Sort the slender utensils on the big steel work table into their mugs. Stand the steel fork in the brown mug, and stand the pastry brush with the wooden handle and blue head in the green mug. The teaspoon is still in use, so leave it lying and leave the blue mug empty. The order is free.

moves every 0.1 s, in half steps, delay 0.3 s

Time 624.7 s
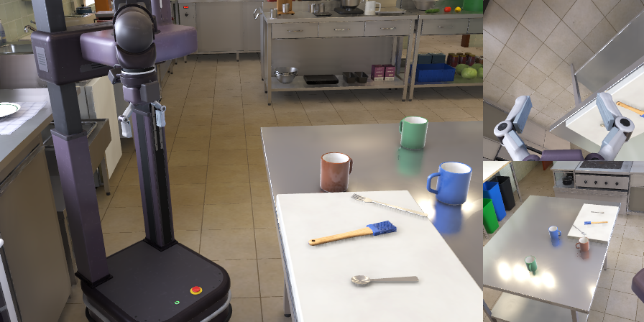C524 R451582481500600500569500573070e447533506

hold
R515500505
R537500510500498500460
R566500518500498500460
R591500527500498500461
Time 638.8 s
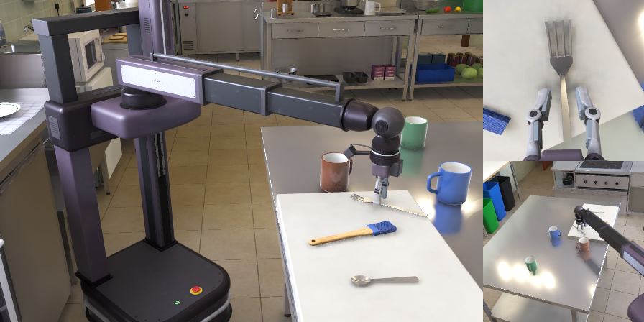C524 R585643519500600500558500582028e566594536

R500508500
R500508500
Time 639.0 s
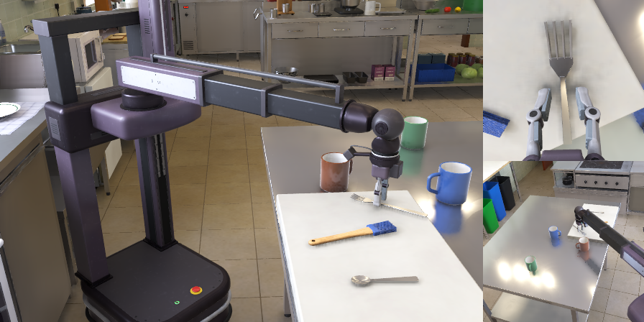C524 R585644519500600500558500582028e566595536

R500506500
R500500500
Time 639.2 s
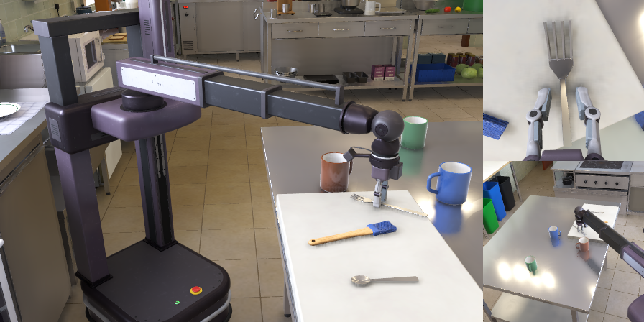C524 R585645519500600500558500582028e566596536

hold
hold
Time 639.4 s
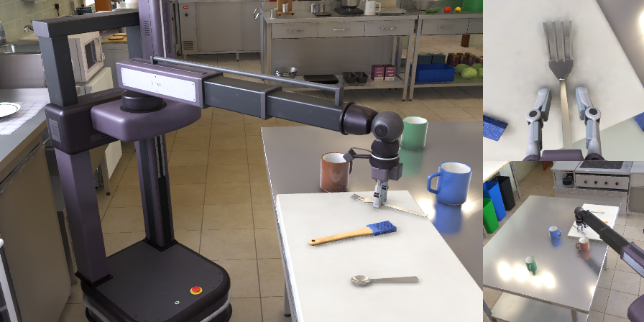C524 R585645519501600500558500582028e566596536

hold
hold
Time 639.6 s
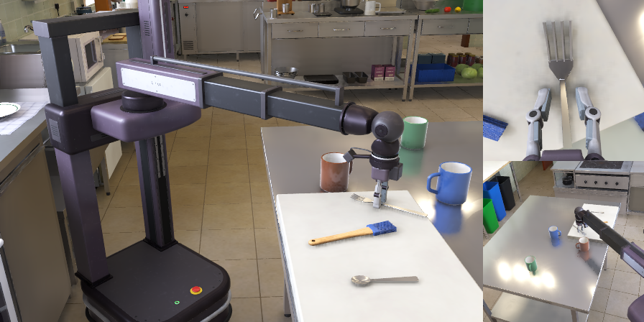C524 R585645519500600500558500582028e567596536

R500500500500500500490
R500500500500500500490
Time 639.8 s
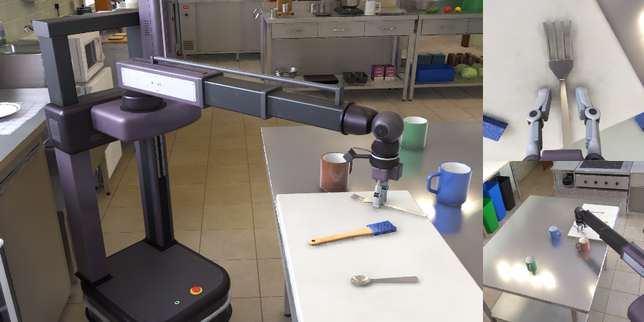C524 R585645519500600500558500582028e566596536

R500500500500500500473
hold
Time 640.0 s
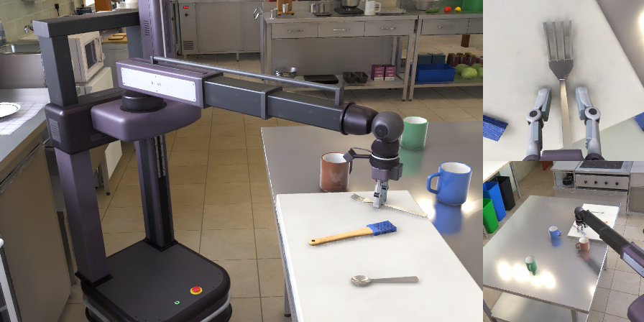C524 R585645519500600500558500582028e566596536

hold
hold
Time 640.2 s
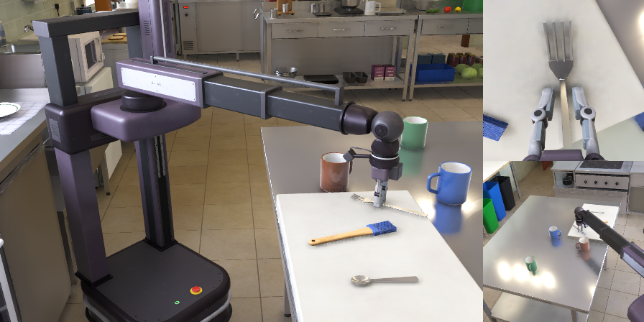C524 R585645519500600500558500582016e566596536

hold
hold
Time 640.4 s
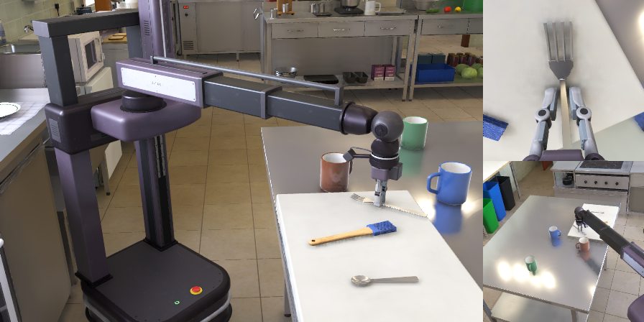C524 R585645519500600500558500582013e566596536

R501500498
R501490498e500488500
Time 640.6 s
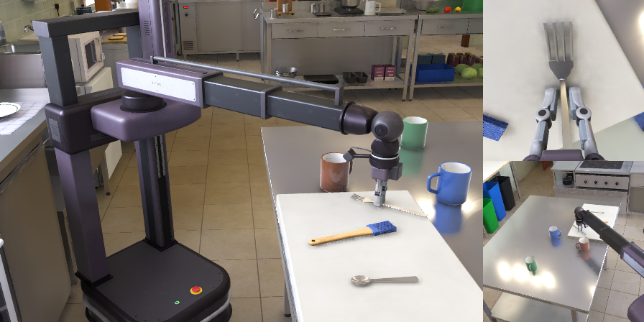C524 R585645519500600500558500582013e566596536

R501472498e500472500
R500454500e500458500
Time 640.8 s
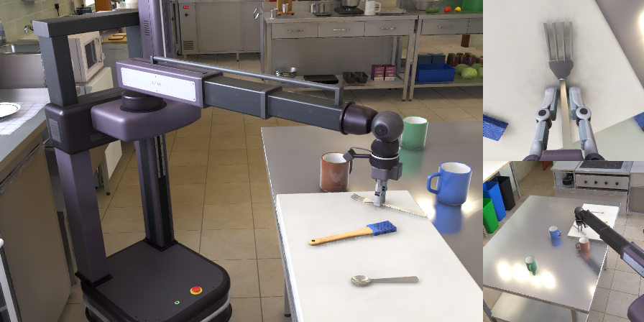C524 R585645519500600500558500582013e566596536

R499444502e500454500
R500442500e500454500
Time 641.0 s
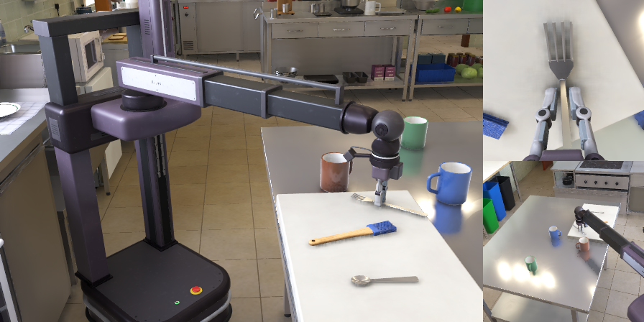C524 R586644519500600500558500582013e566595536

R500442500e500456500
R500442500e500456500
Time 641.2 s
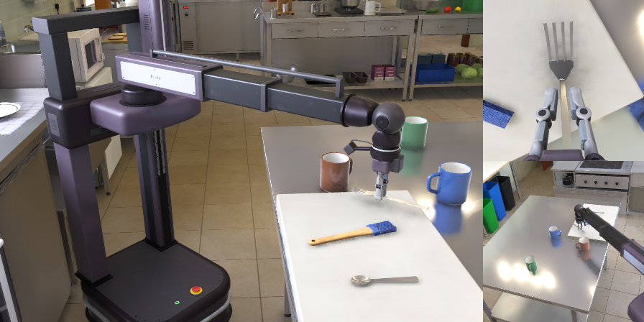C524 R585638519500600500558500582013e566591536

R500446500e500456500
R500456500e500458500
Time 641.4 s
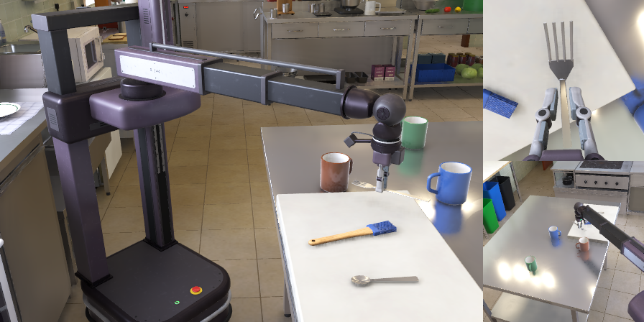C524 R585633519500600500558500582013e566586536

hold
R500494500
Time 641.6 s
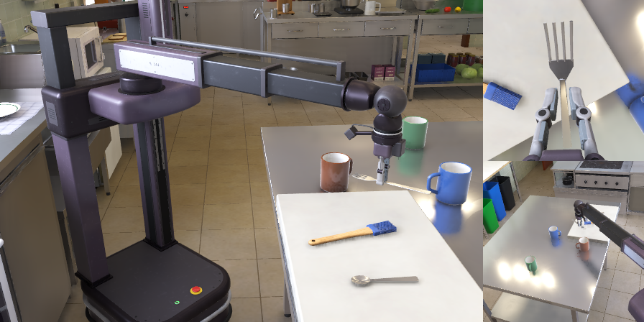C524 R585628519500600500558500582013e566581536

hold
hold
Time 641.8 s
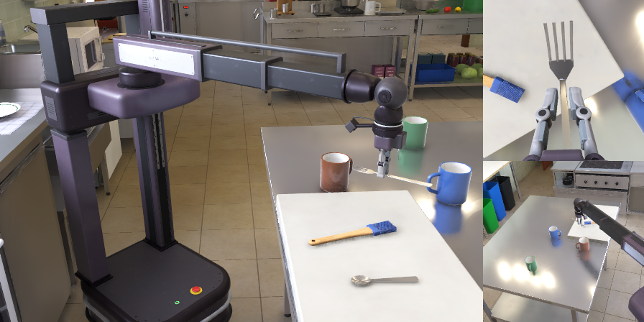C524 R585624519500600500558500582013e566576536

R500498500
R502498501
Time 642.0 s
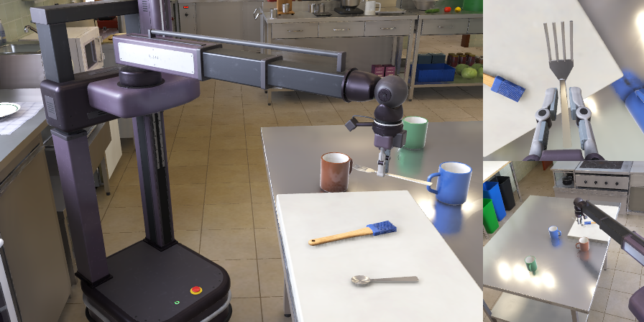C524 R585624519500600500558500582013e566575536

R513500515503508503500
R530500531507516510500
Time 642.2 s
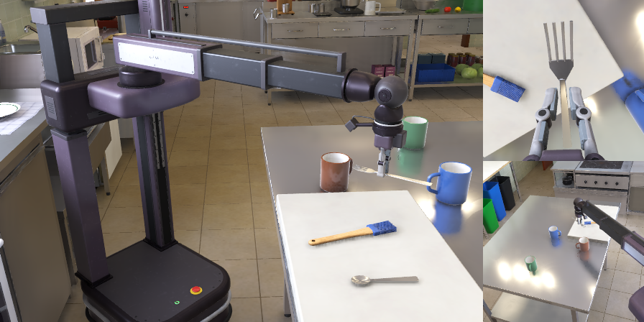C524 R585624519500600500558500582013e566575536

R553498554512530516500
R566494573520542520500
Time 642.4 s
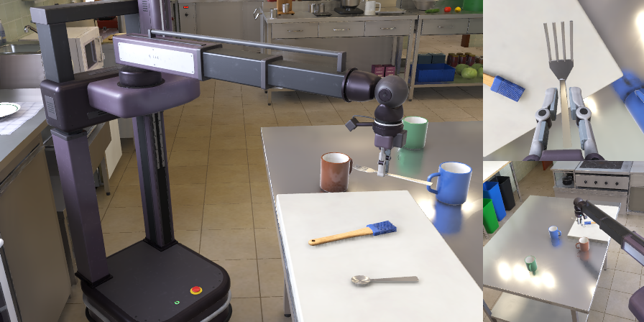C524 R586624519500600500558500581013e566575536

R565490581523546521500
R557486580528548521500
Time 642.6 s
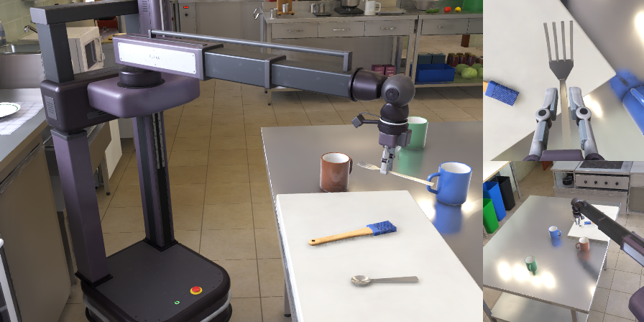C524 R590624524496600503564500576013e571575538

R542484573530550517500
R531482568531550514500
